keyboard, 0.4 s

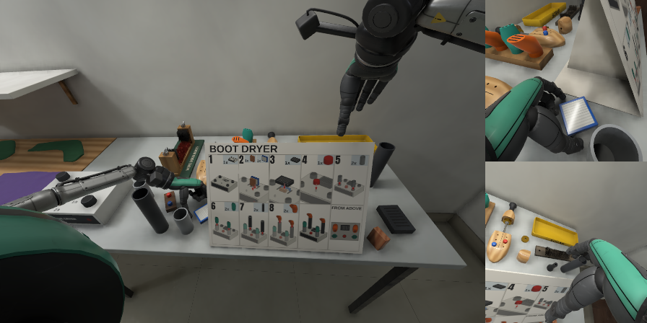R 205 197 366, 0 100 0, 45 0 89, 96, tips 15 -12 123, 21 106 124, 4 106 125, -13 107 122, -28 104 102. L -169 520 383, 30 87 -40, -80 0 -59, 51, tips 15 -2 124, 15 -92 125, 6 -43 74, -10 -40 66, -22 -39 59. Base. Head 27 33. Camera 539, -4 64 76, 100 6 0

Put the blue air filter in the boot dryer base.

L> f1 x7 thumb 0 -6 0 index 0 5 0
